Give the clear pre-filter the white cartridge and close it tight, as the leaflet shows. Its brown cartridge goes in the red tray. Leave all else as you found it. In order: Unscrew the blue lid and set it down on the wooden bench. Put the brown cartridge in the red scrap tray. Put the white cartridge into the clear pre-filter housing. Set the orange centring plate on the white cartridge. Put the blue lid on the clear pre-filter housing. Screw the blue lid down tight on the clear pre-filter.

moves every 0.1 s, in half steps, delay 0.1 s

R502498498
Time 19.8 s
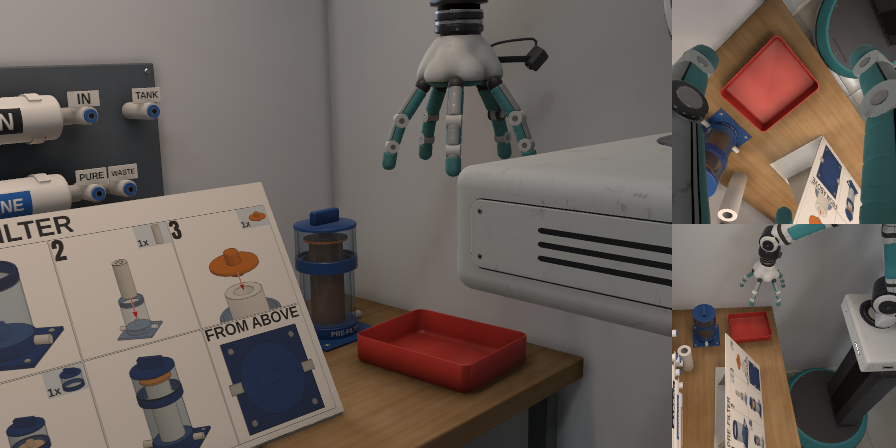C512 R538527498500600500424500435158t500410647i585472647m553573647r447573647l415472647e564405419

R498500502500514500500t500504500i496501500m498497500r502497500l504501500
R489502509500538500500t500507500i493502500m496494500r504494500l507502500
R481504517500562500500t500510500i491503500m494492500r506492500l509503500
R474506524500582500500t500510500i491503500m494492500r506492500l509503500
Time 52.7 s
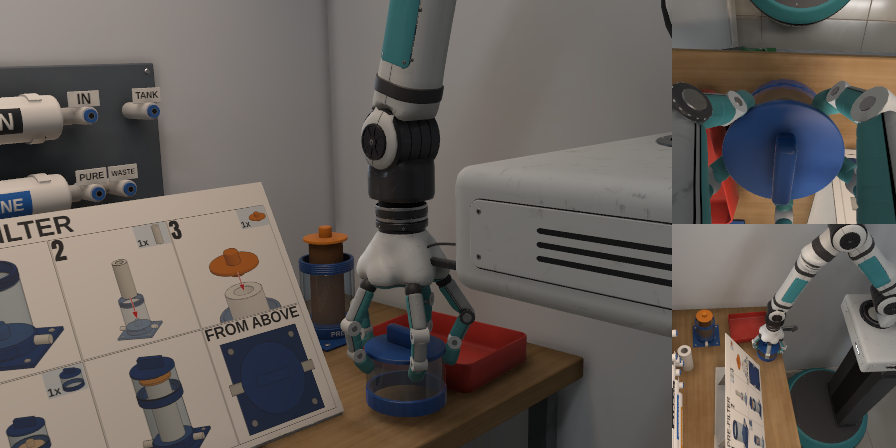C512 R517581469500600500401500515086t500448646i548484646m529541646r470541646l451484646e539424438

R502508498
R502508498
R502508500
R502508500
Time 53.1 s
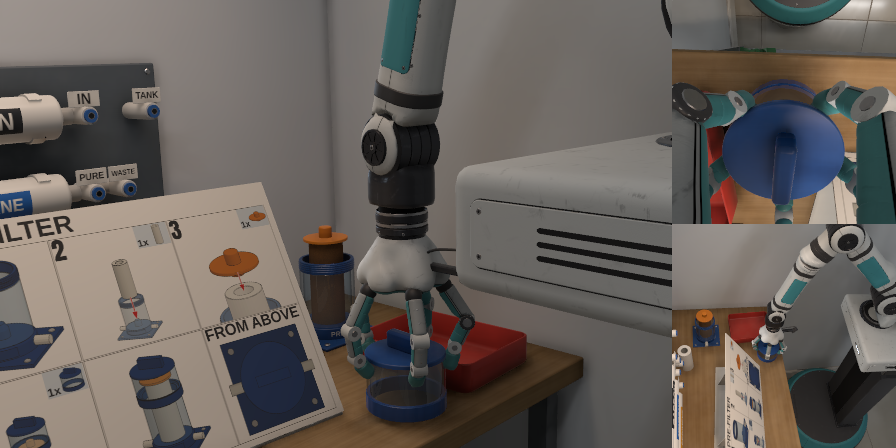C512 R517583469500600500401500515086t500448646i548484646m529541646r470541646l451484646e538425439

R502506500
hold
R502498498
hold
hold
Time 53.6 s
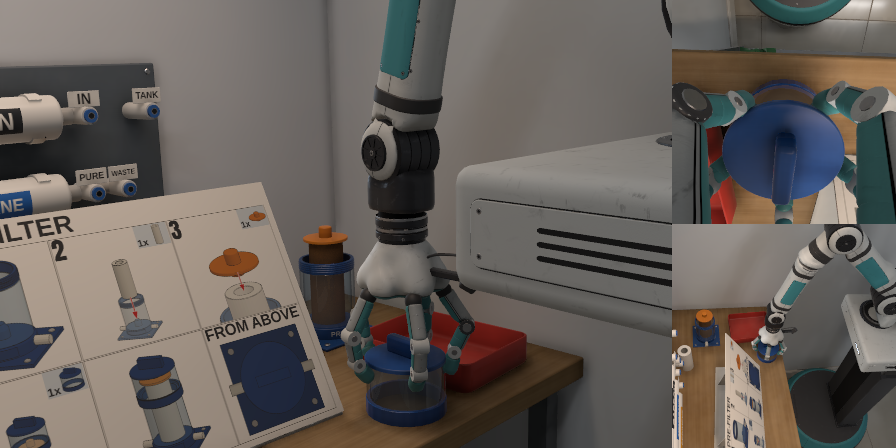C512 R517584469500600500401500515086t500448646i548484646m529541646r470541646l451484646e538426440

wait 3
Rt500512498i483504497m491486497r510486497l517505497
R502498500500502500500t500501500i498500500m499499500r501499500l502500500
Rt500499500i501500500m500501500r500501500l499500500
R502500500500502500500
R502500500500504502500t500500499m500501500r499500500
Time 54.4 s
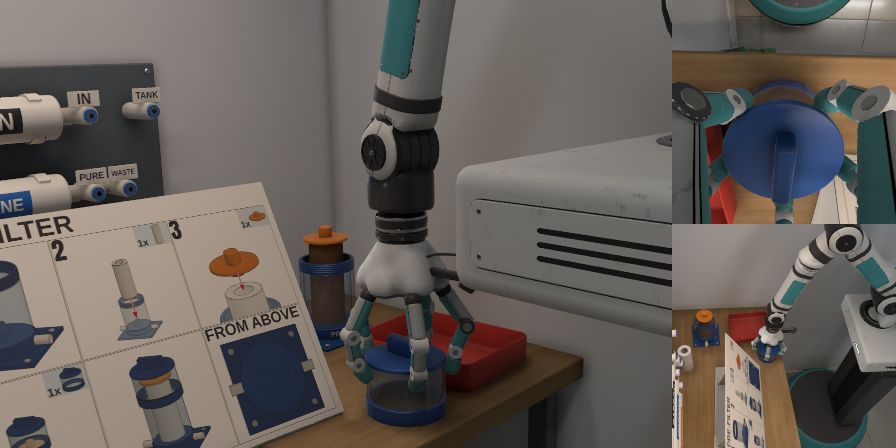C512 R517584469500600500401500516090t500446646i550484647m531542646r469543647l449483647e538426440

Rt500499500i501500500r499500500l500499500
R502500500500502500500t500496500i504499500m502503500r497503500l496499500
R502498498500502500500t500492501i508497500m506507500r495507500l492498500
R502498498500502500500t500494500i506498500m505506500r496506500l494498500
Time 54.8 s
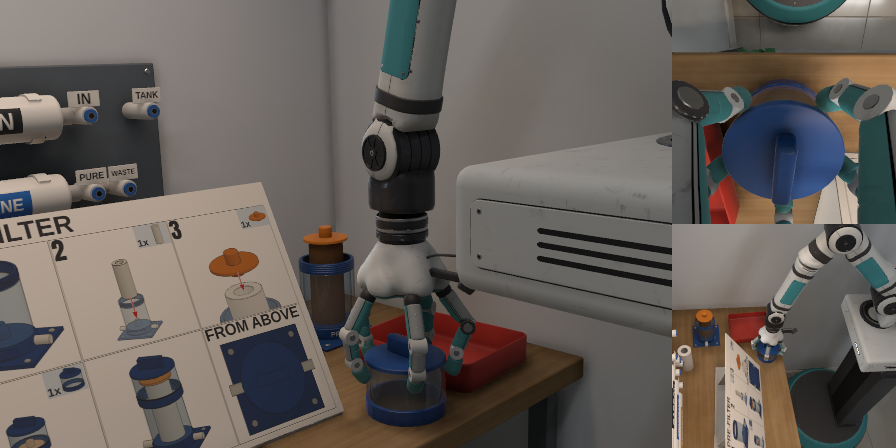C512 R517584469500600500402500518095t500444646i553483647m532544646r467544647l447482647e538426440

R504494500500504500500t500498500l497499500
R502478500m501501500
R502458498
R502440498
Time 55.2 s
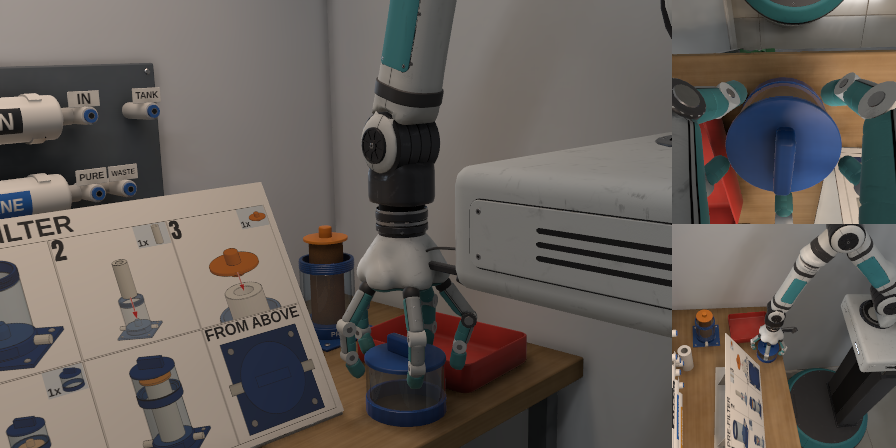C512 R517581469500600500402500520105t500440646i557482647m536549646r464549647l442481647e539425439

R502432502
R496426522500498500500
R489426543
R479436565
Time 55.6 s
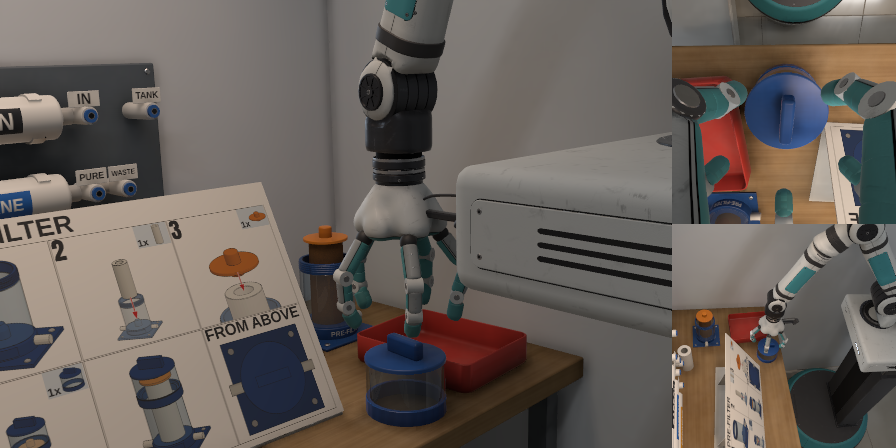C512 R516566472500600500402500520105t500440646i557482647m536549646r464549647l442481647e545416431

R474450578500498500500
R474460586
R473466590500498500500
R471470590
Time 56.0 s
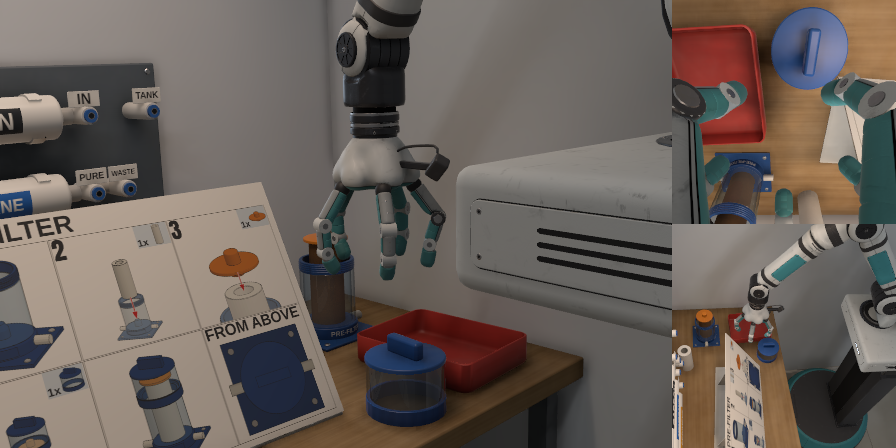C512 R510555490500600500402500518105t500440646i557482647m536549646r464549647l442481647e547416432

R471472590500498500500
R471476590
R471480592502498500500
R471482592
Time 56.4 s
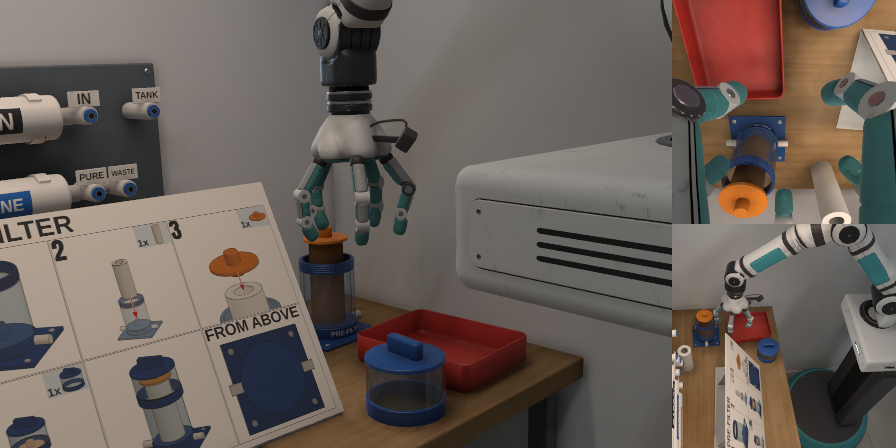C512 R502550510500600499401500517105t500440646i557482647m536549646r464549647l442481647e544423440

R471486592
R473490590500498500500
R474494584
R479500565502498502500
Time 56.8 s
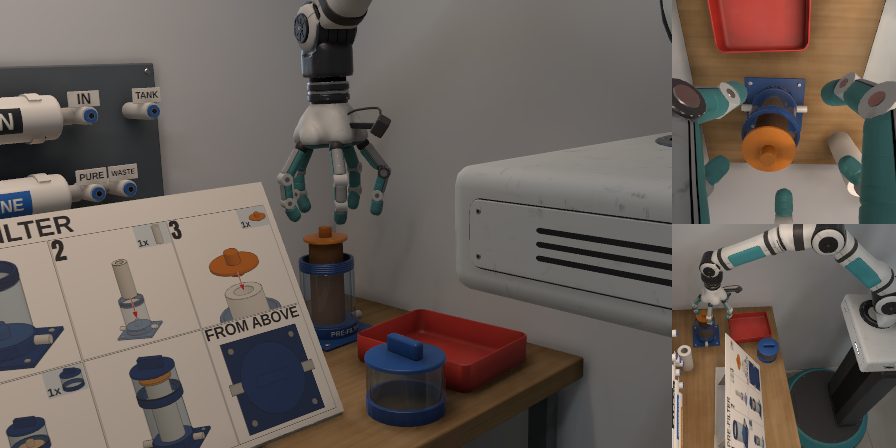C512 R496548531501600499401501516105t500440646i557482647m536549646r464549647l442481647e540435451

R487504543
R495502520
R500500504
hold
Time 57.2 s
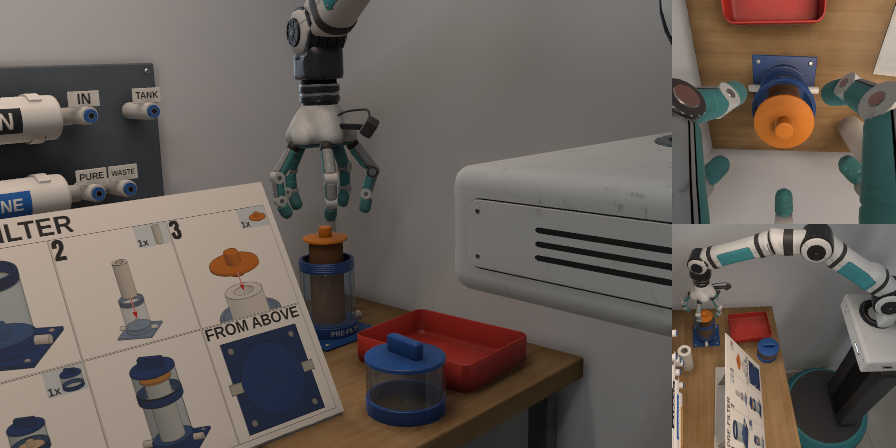C512 R493548539500600499401500515105t500440646i557482647m536549646r464549647l442481647e538445457

hold
R502514498t500504500i497501500m498497500r502497500l503501500
R502528498t500507500i493502500m496494500r504494500l507502500
R502538498t500510500i490503500m494492500r506492500l510503500
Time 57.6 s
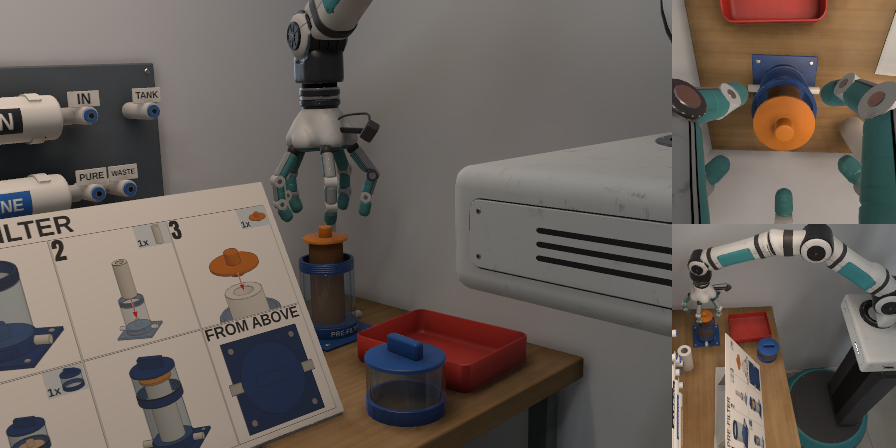C512 R493551539500600500401500515102t500442646i556482647m535548646r465548647l444482647e538445457

R502538500t500505500i495501500m497496500r503496500l505502500
R502540498t500505500i495501500m497496500r503496500l505502500
R502538498i495501499m497496499r503496499l504502499
R502534498t500510498i486505497m491488497r509488497l514505497
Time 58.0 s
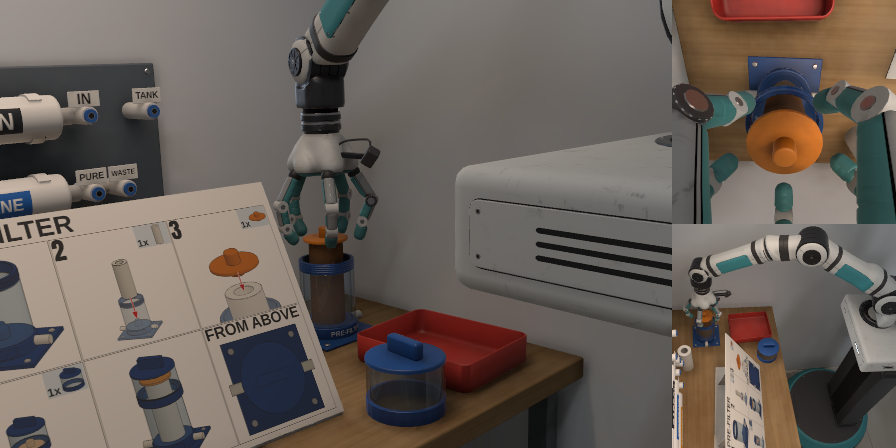C512 R493560539500600500401500515086t500450646i548484647m530541646r470542647l451484647e537450459

R502528498t500501500i499501500m499499500r501499500l501500500
R502516498t500498501
hold
hold
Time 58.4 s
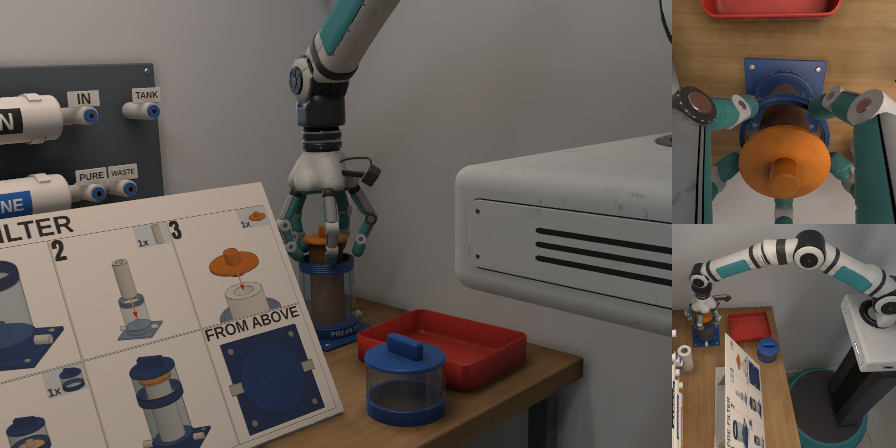C512 R493565539500600500401500515079t500452647i545486646m528538646r472538646l455485646e536453460

hold
Rt500503499i498500500m499499500r501499500l501501500
Rt500506499i495501500m497496500r503496500l505502500
Rt500509500i492503500m495493500r505493500l508503500
Rt500510500i490503500m494492500r506491500l510503500
Rt500511500i489504500m493491500r507491500l511503500
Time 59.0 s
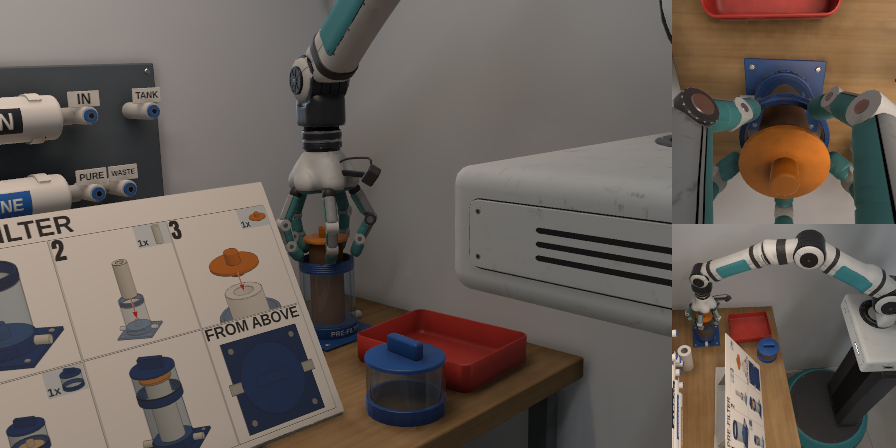C512 R493565539500600500401500515072t500457646i542486646m526536646r474536646l458486646e536453460

Rt500510500i489504500m493491500r507491500l511503500
Rt500504500i495501500m497496500r503496500l504501500
Rt500504500i496501500m498496500r503496500l504502500
Rt500503499i496501499m498497499r503496499l503501499
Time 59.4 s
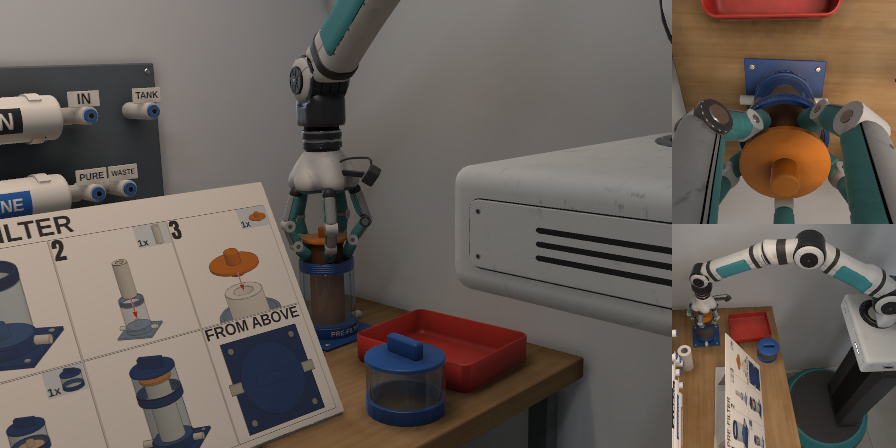C512 R493565539500600500401500515050t500468647i531490647m519527647r480527647l469490647e536453460

Rt500508497i489504496m494491496r507491496l510503496
Rt500512495i483506492m490486493r511485492l516505493
Rt500513494i482506491m489485492r511484491l517506492
Ri483506492
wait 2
R502476498
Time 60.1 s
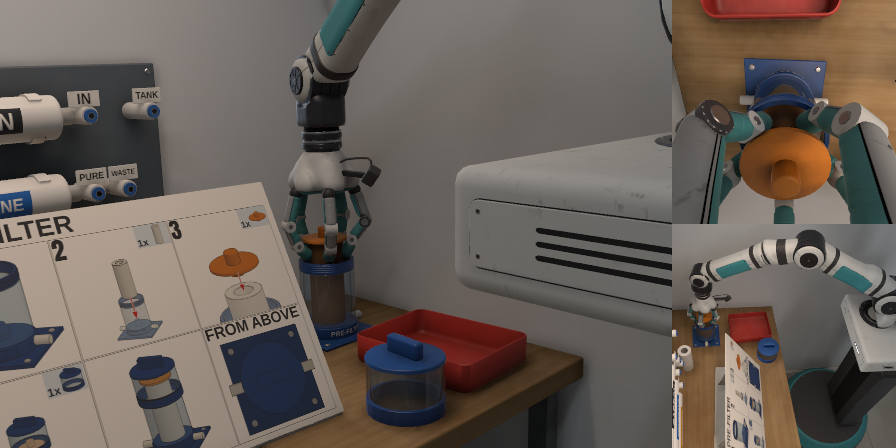C512 R493565539500600500401500515046t500470646i529491646m518525646r481526646l471490646e536453460

R502454498
R502436498
R500428498
R500426500
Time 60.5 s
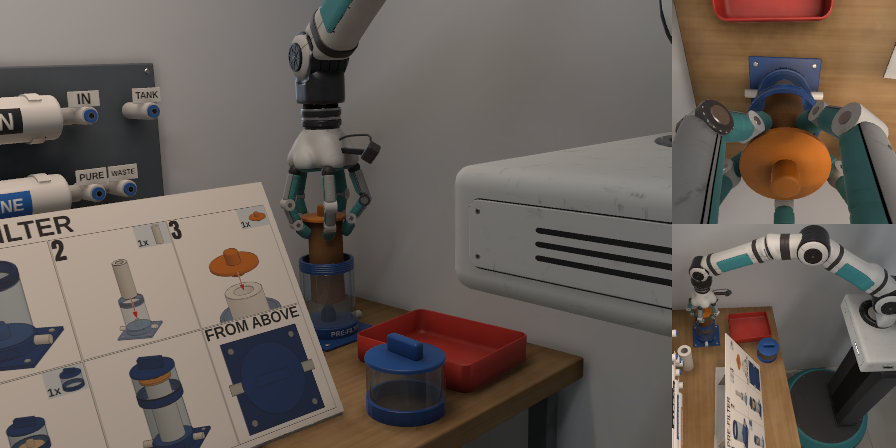C512 R493555538500600500401500515046t500470646i529491646m518525646r481526646l471490646e537448458

R502428500
R502426500
R506426494
R528438476
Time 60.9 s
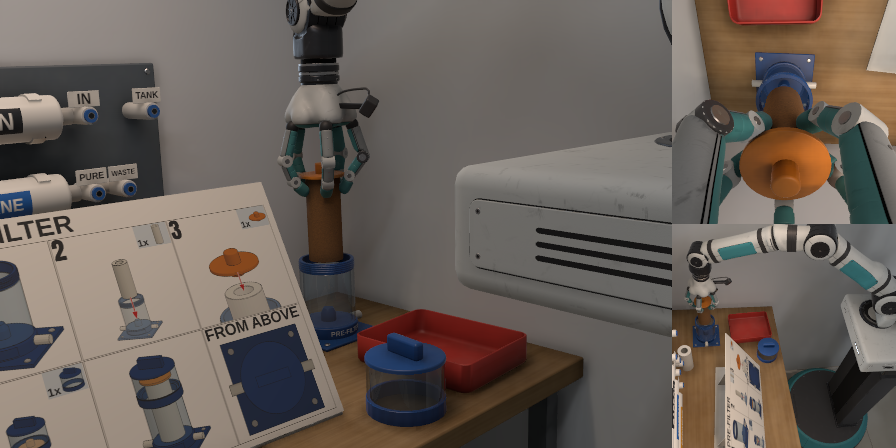C512 R493539539500600500401500515046t500470646i529491646m518525646r481526646l471490646e539441455

R551456458
R566488445
R573518439
R573536439
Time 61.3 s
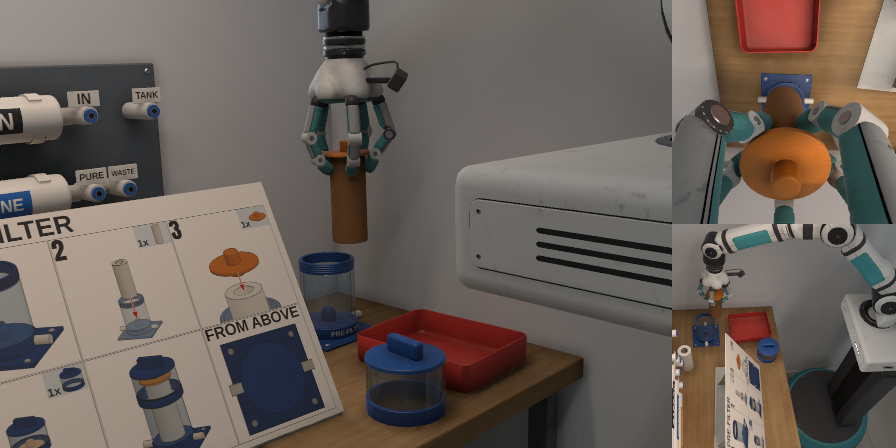C512 R504533529499600500401499515046t500470646i529491646m518525646r481526646l471490646e545428447

R570544441
R568548441
R568550443
R566554447
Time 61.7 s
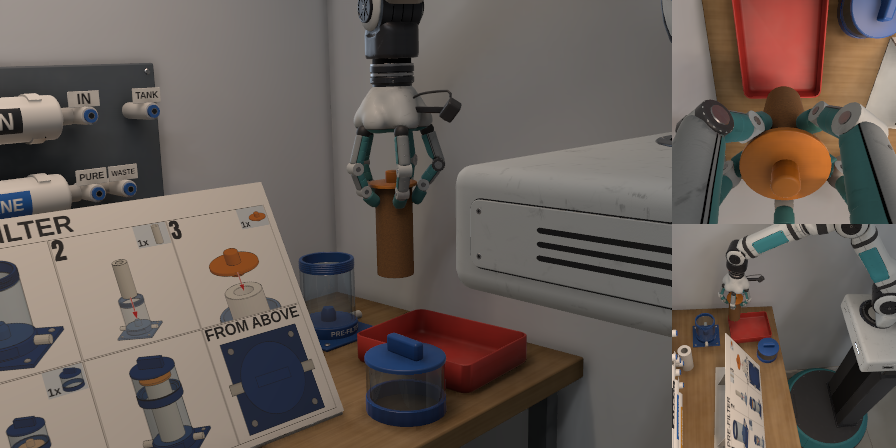C512 R520544516499600500401499515046t500470646i529491646m518525646r481526646l471490646e552420441

R560554450
R545548461
R530538474
R515520485
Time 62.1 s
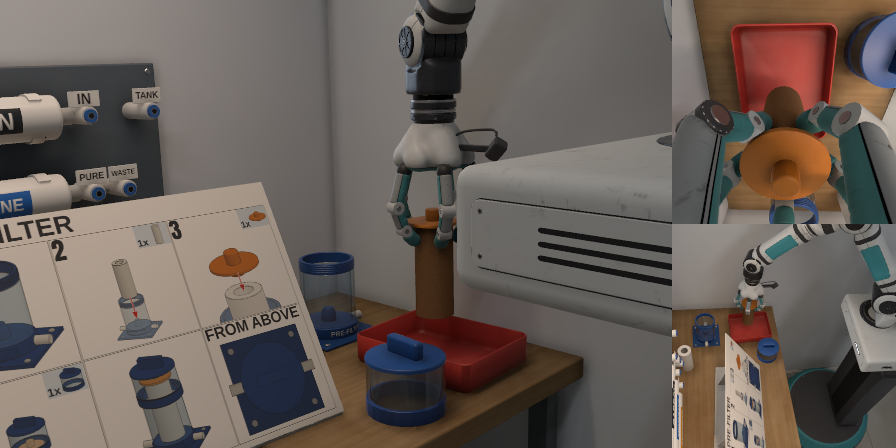C512 R531555507499600500401499515046t500470646i529491646m518525646r481526646l471490646e556419441

R506504494
hold
hold
R502516498
R500534498
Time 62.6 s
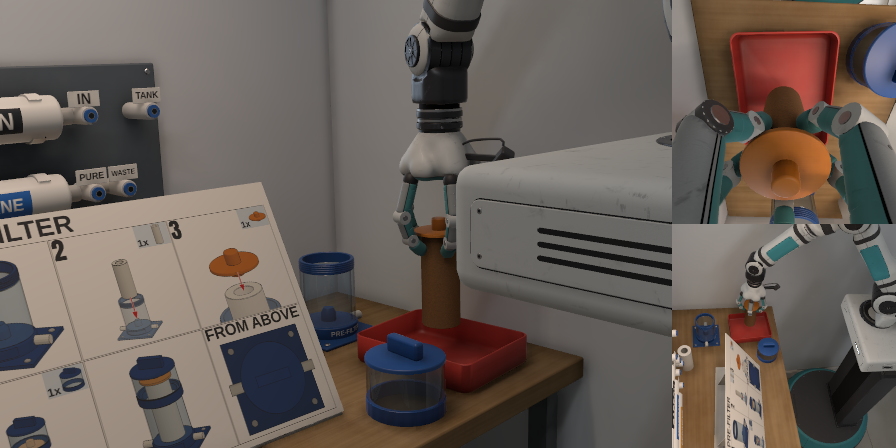C512 R532557506500600500401500515046t500470646i529491646m518525646r481526646l471490646e556419441

R500540500
R500536500
R502528498
R502520498
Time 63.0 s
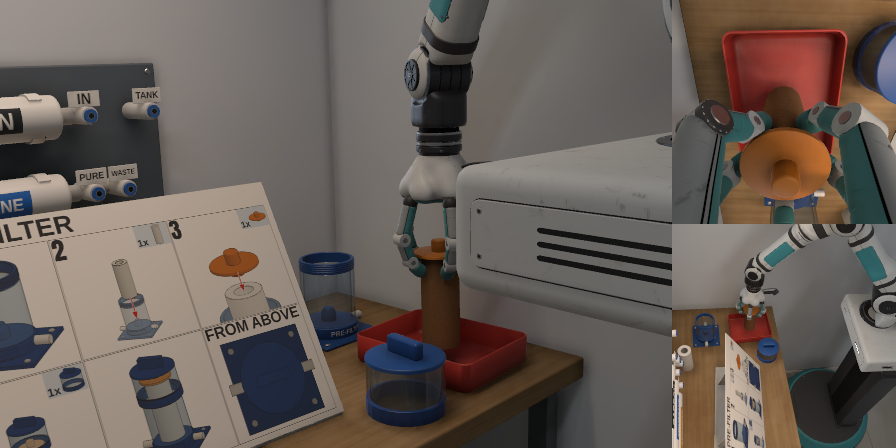C512 R532565506500600500401500515046t500470646i529491646m518525646r481526646l471490646e554423446

R502514498
R502510498
R502506498
R500504500t500512495m489486492r510484491l515506493
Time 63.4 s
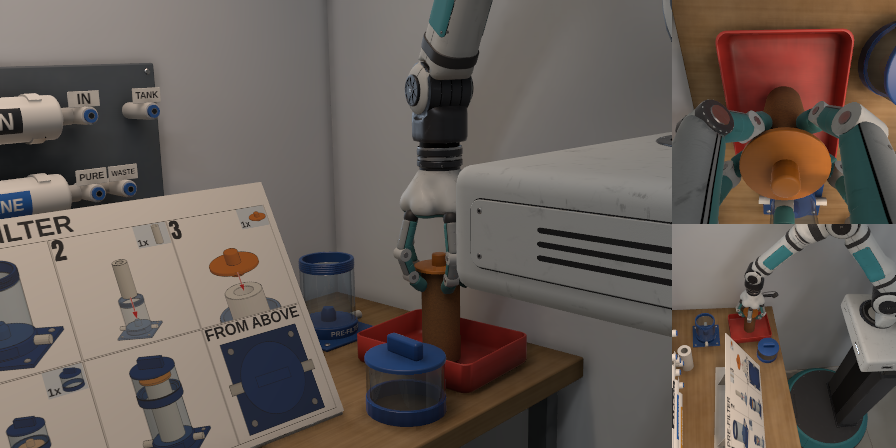C512 R532570506500600500401500515046t500470646i529491646m518525646r481526646l471490646e553426448

R500502498
hold
hold
hold
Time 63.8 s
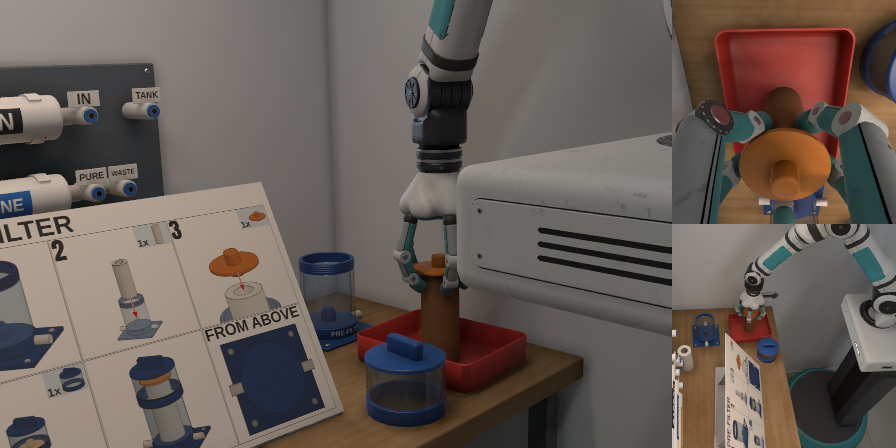C512 R532570506500600500401500515046t500470646i529491646m518525646r481526646l470490646e553426448

R502498498
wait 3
R502500498t500507497i490503496m494491496r507490495l509504496
R502502498500498500500t500501500i498501500m499498500r501498500l502501500
R502502498500496500500t500499500i501500500m500501500r500501500l499500500
hold
R502504498500498500500t500499500i501500500m500500499r500500499
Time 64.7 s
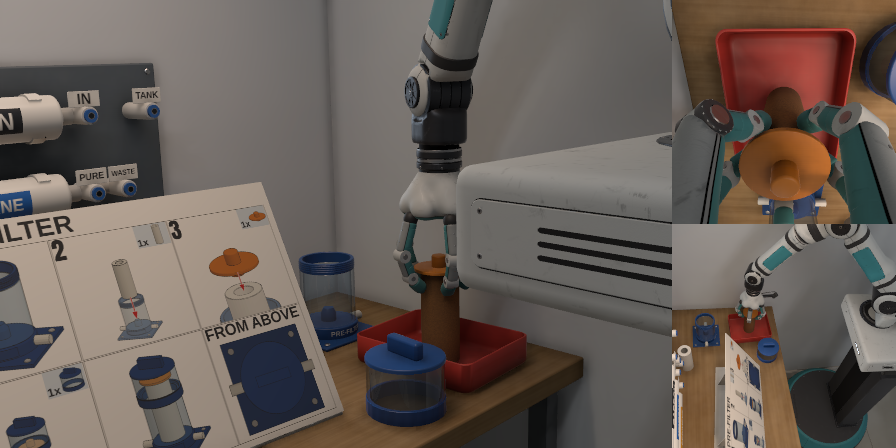C512 R532570506500600500401500514049t500469646i530491647m518527646r480527647l469490646e553426448

R502502498500496500500m501500500r499500500l499500500
Rt500496500i504499500m503503500r497503500l496499500
R502498498500498500500t500490500i509497500m506507500r495507500l491497500
R500498498500498500500t500488500i511496500m507509500r494509500l489497500
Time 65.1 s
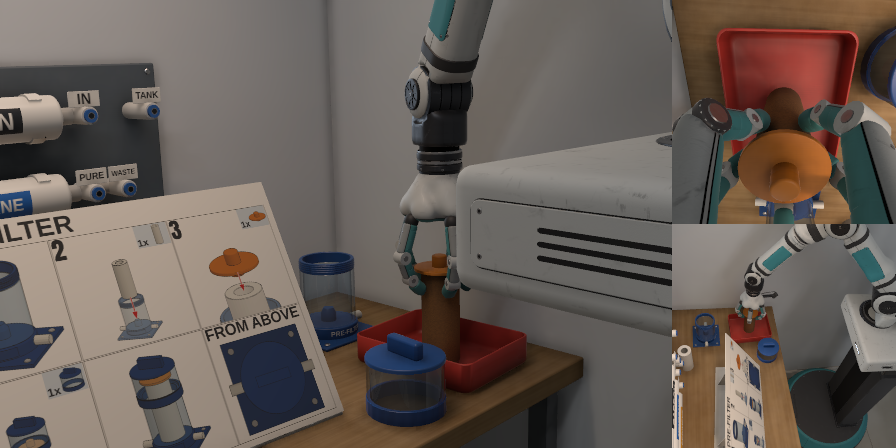C512 R532570506500600500401500512052t500467646i531490646m520528646r479528646l467489646e553426448

R500498498500496500500t500488500i512496500m507510500r493510500l489496500
Rt500491500i509496500m506508500l491497500
R502494498500498500500t500495500l495498500
R502476498i503499500
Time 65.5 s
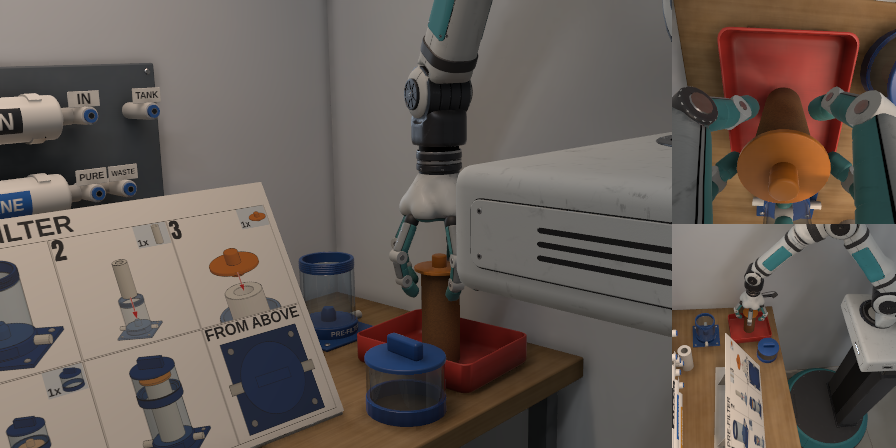C512 R532570506500600500400500509079t500452646i544486647m528538646r472539646l455485646e553426448

R502456498
R502440500i501500500
R498430500500498500500
R486422503502492502500
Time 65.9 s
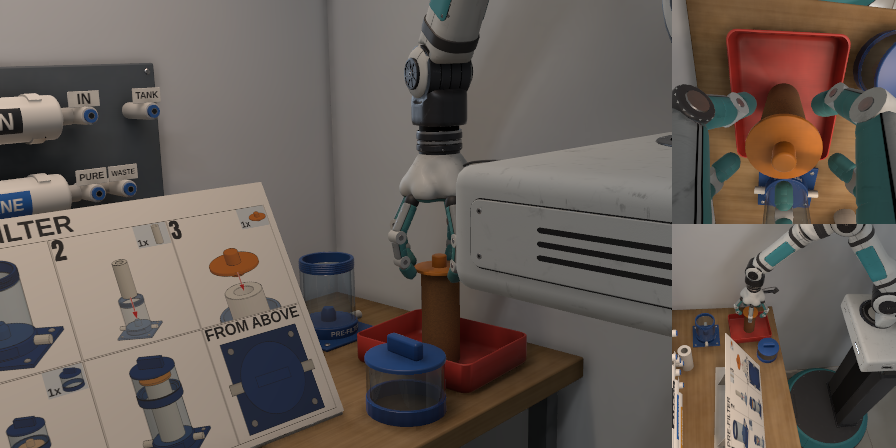C512 R532562506500600500400500509084t500450646i547485647m529541646r471540646l453484646e555422444

R467422508504488502500
R441440516504484502500
R416464522502482504500
R406486523502482504500
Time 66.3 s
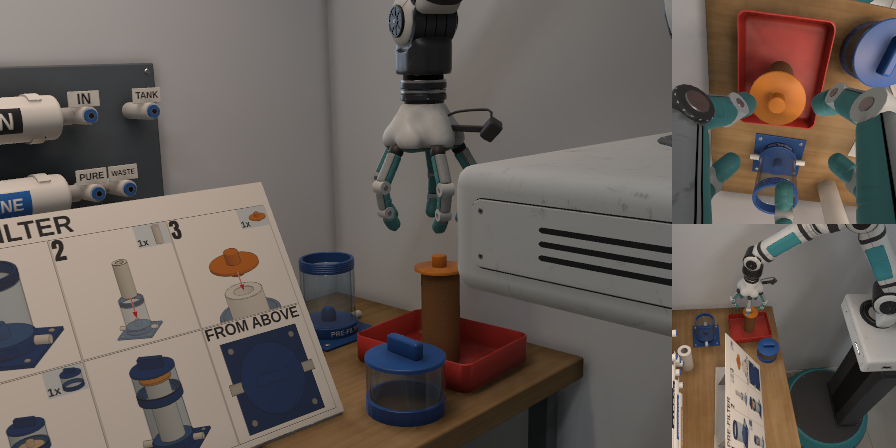C512 R525546508498600502400498500084t500450646i547485646m530541646r471540646l453484646e555416437

R404496525504480504500
R404504525504480504500
R406510523504482504500
R406516523504482506500
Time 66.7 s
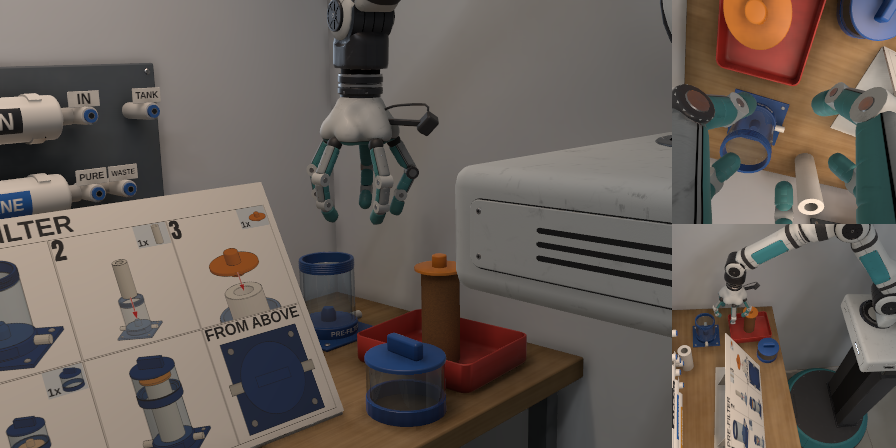C512 R503545514496600503401496486084t500450646i547485646m530541646r471540646l453484646e546422440

R406518525504482506500
R406520525504482506500
R408522523504482506500
R410524524504482506500
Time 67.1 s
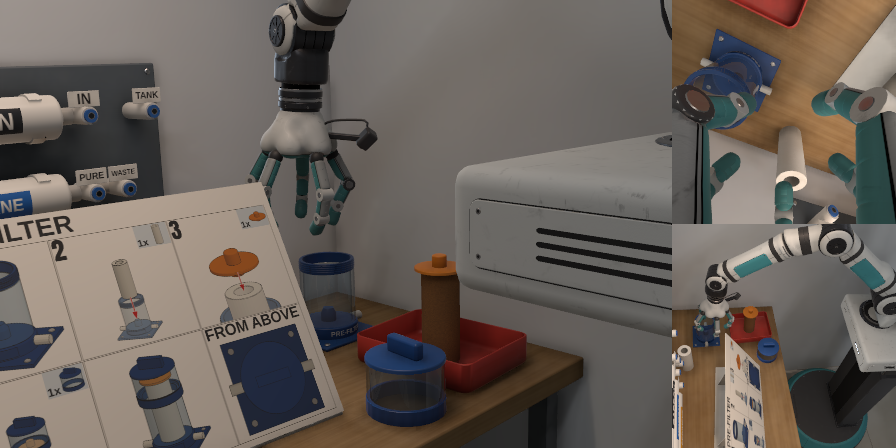C512 R481550519492600504404493472084t500450646i547485646m530541646r471540646l453484646e535432445

R416522522504482506500
R435518517502486504500
R457512511502492504500
R482506505502496502500
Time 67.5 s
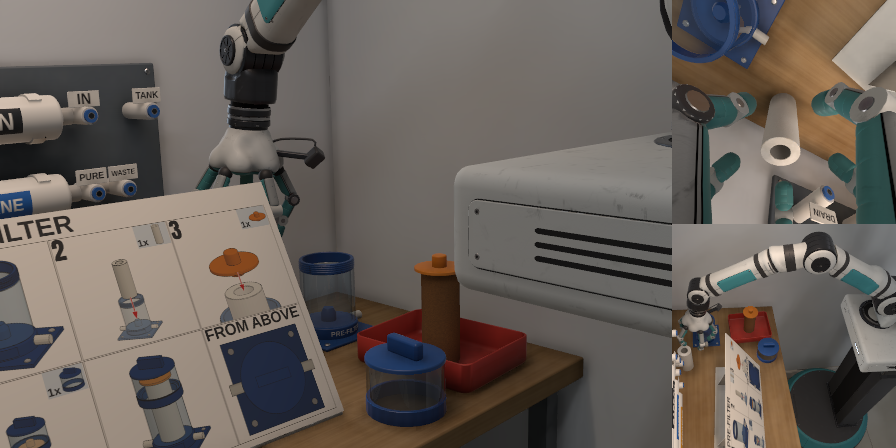C512 R463555524488599504409491460084t500450646i547485646m530541646r471540646l453484646e527446450

hold
hold
R502496500
hold
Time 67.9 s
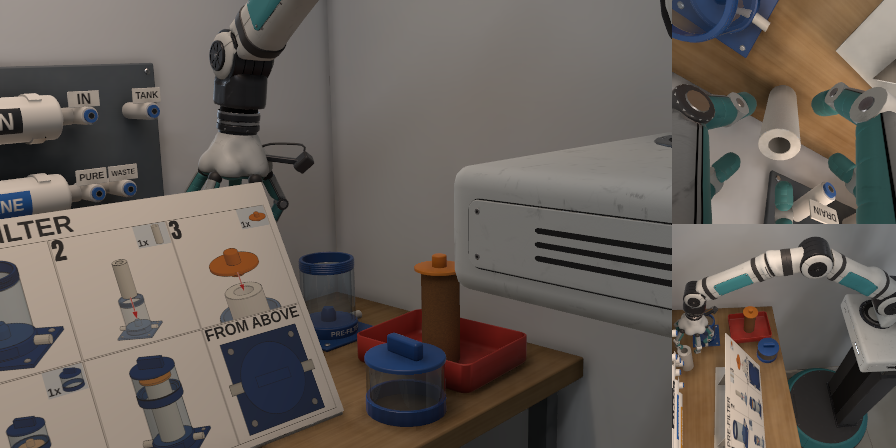C512 R460556525488599505410491458084t500450646i547485646m530541646r471540646l453484646e525448450

R502500500t500501500i498500500m499499500r501499500l501501500
R496504502t500505500i495501500m497496500r503496500l504502500
R488508505m495493500r505493500l508503500
R479516509t500505500i495502500m498497500r503496500l504501500
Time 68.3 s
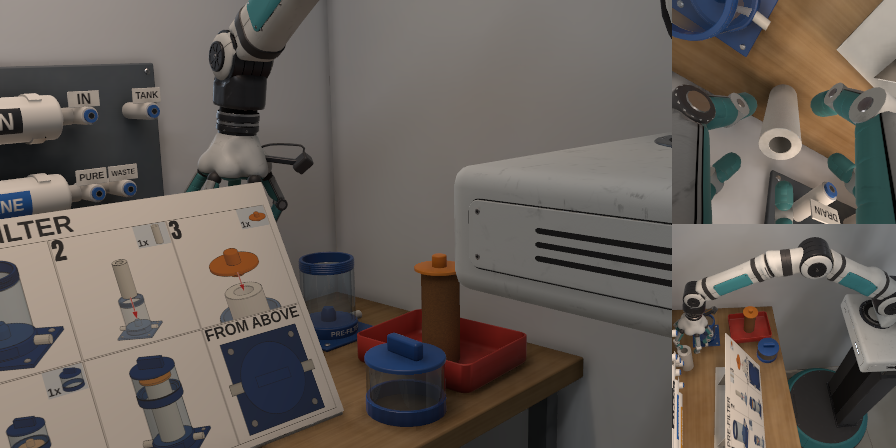C512 R459556525487599505410491458081t500452647i546485647m529540646r472539646l454485646e525449450

R475522510t500505500i495502500m498497500r503496500l504501500
R473524510t500505500i495502500m498497500l503501500
R475528510i497501500
R488532505t500502499i496501499r502497499l503501499
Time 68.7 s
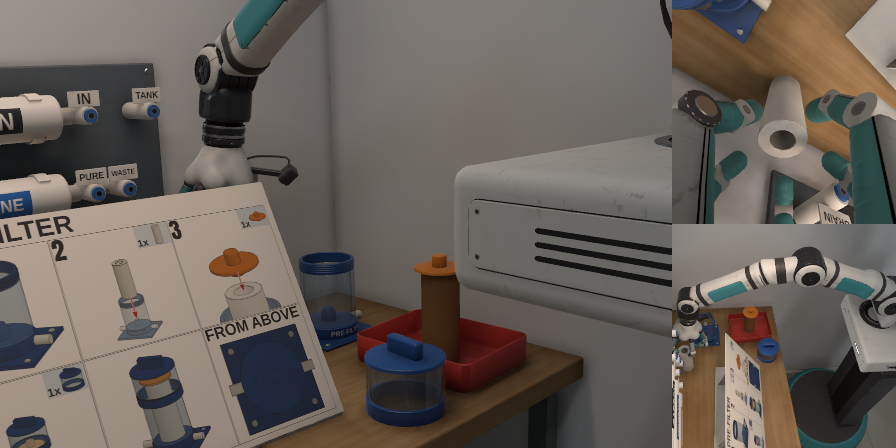C512 R453561527488599505410491458068t500459647i540487647m525535646r476534646l460487646e521458452

R498532500t500506498i491503497m495493498r506492498l509503498
R502524500t500500501i500500501m499499500r500500501l501500500
R502516498t500502500i497501500m498497500r501498500l502501500
R504506498t500497501i504499501m502502501r498504501l496499501
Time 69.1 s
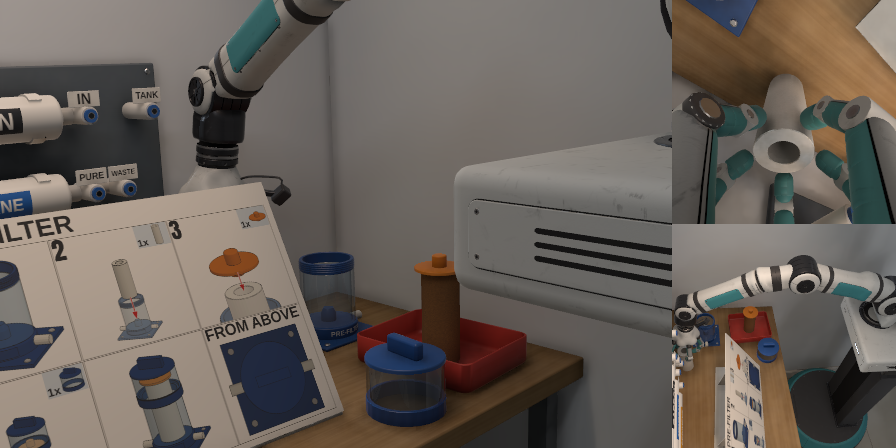C512 R451568528488599505410491458057t500463646i534489645m522530645r479529645l466489645e520464454

R504502498l497499501
hold
hold
Rt500502500i499500500m499500500r500499500l501500500
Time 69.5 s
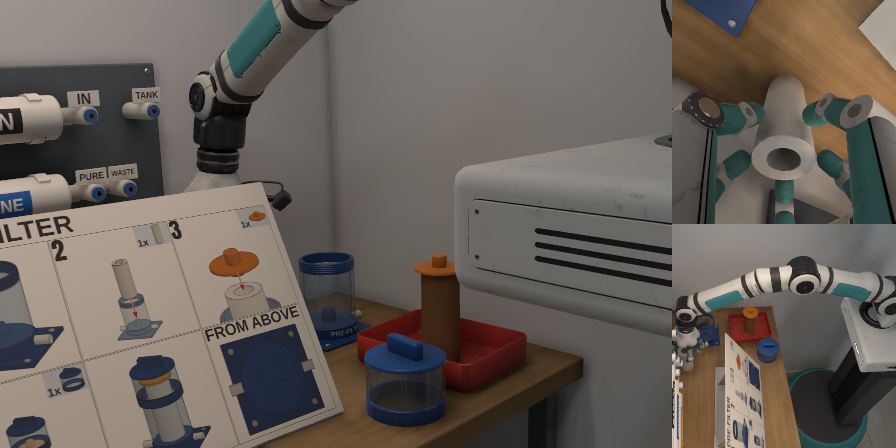C512 R451569528487599505410491458063t500460647i537488646m523532646r477532646l462488646e520465454

Rt500505500i495501500m497497500r503496500l504501500
Rt500508500i492503500m495494500r505493500l508502500
Rt500505500i496501500m495492500r503495500l509503500
Rt500505500i496502500m498497500r502496500l504502500
Rt500502500i496501500r499500500
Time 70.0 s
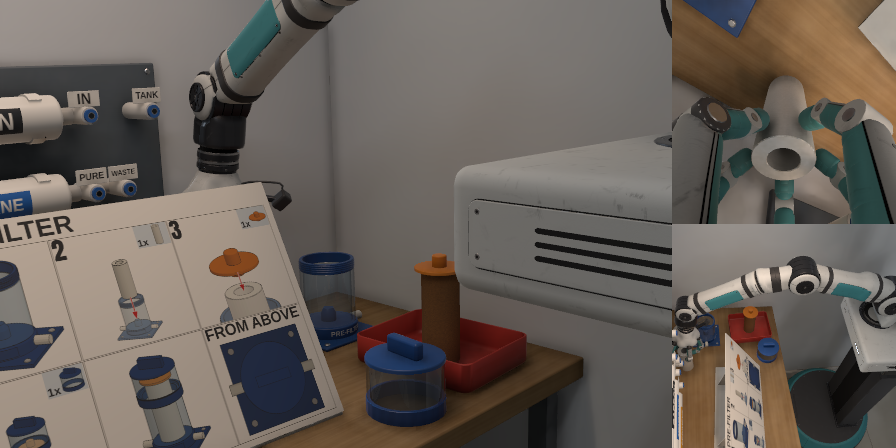C512 R451569528487599505410491458051t500467647i532490646m519527646r480527647l468490646e520465454

Rt500505498i494502498m496495498r504494498l506502498
Rt500509496i488504495m492489494r509488494l513504494
Rt500513494i483505492m489484492r512483491l519506491
Rt500512495m490486493r511485492l517506492
hold
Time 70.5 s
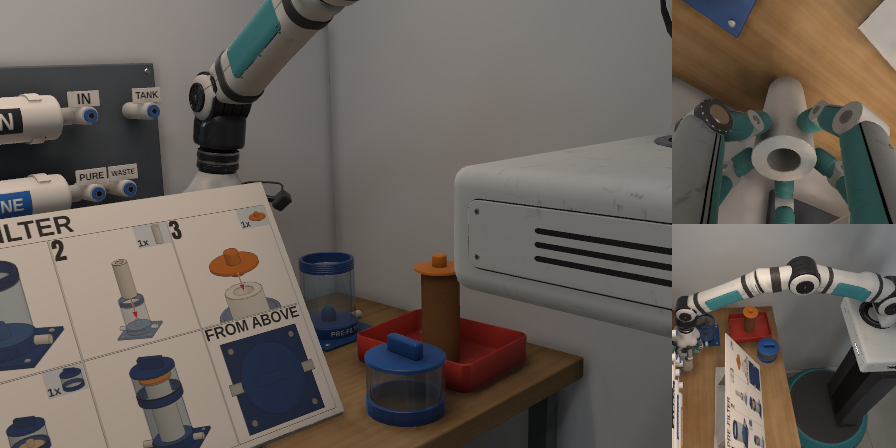C512 R451569528487599505410491458047t500469646i529490646m518525646r482526646l470490646e520465454

Rm489487493
hold
R502492500
R502474500
R504454498
R516432501
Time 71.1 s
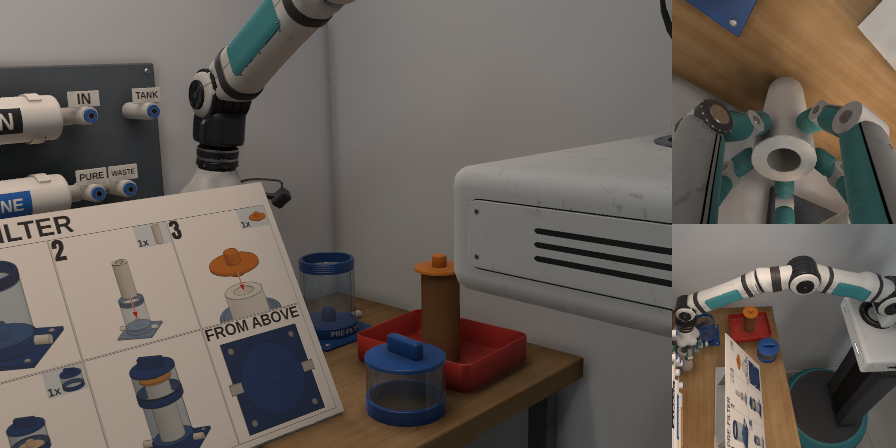C512 R451567528487599505410491458046t500469646i529490646m518525646r482526646l470490646e520464453

R530420506
R549418512
R567422515
R577428518498500498500
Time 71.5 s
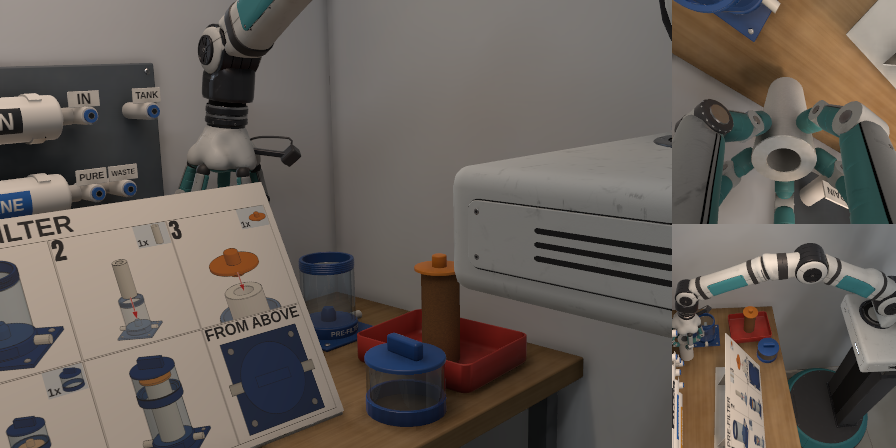C512 R457552530487599505410491458046t500469646i529490646m518525646r482526646l470490646e524452452

R581432518
R583438520
R587444520
R591458521498500498500
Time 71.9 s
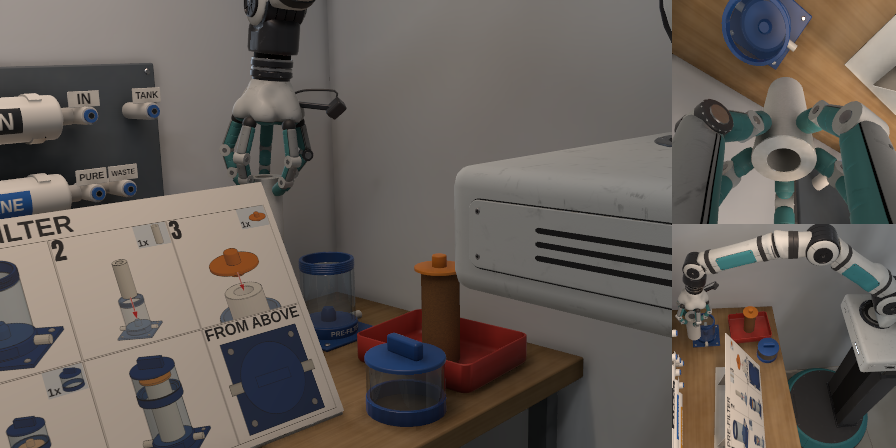C512 R474537534488599505410491458046t500469646i529490646m518525646r482526646l470490646e534439451

R589476521
R565506515
R538526507
R514522501
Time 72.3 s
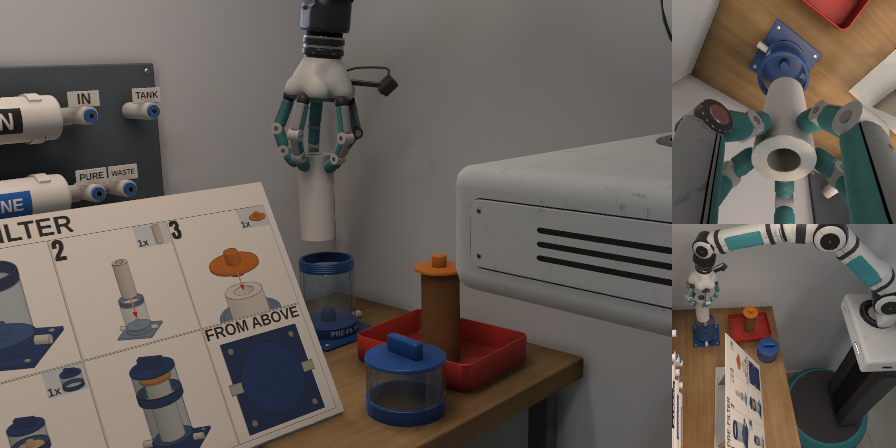C512 R492532538488599504410491458046t500469646i529490646m518525646r482526646l470490646e543434451

R504506500i485506493m489487493r510485493
hold
hold
R502518496
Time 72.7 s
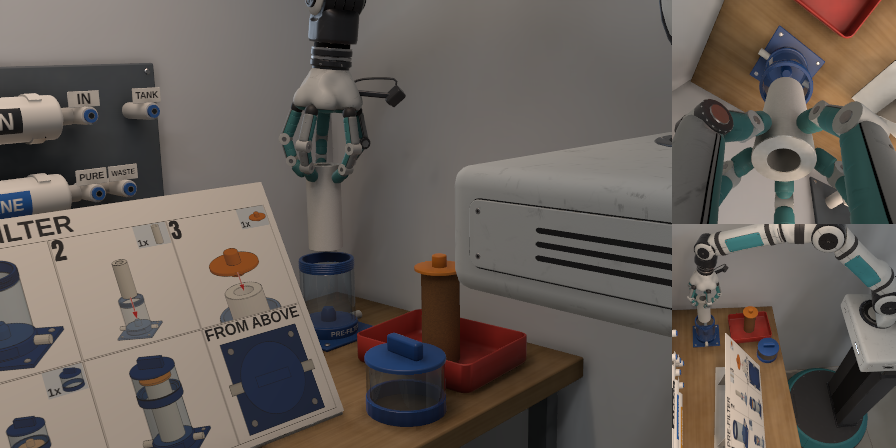C512 R493536539489599504410491458046t500469646i529491646m518525646r482526646l470490646e543435452

R502540496
R502556498
R502558500
R502556498
